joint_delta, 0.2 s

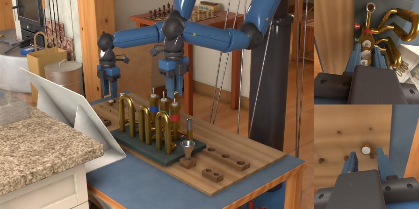R joints 19 12 75 0 -88 -24, 484 -358 64, 0 0 -100, 8 -100 0, 41. L joints -12 22 88 0 -109 99, 548 113 208, 0 0 -100, 100 -6 0, 23. Torso joints 750. Base. Camera 1668 1336 829, -60 -71 -37, -75 66 -3

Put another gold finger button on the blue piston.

L500501501500499433477 B500500500
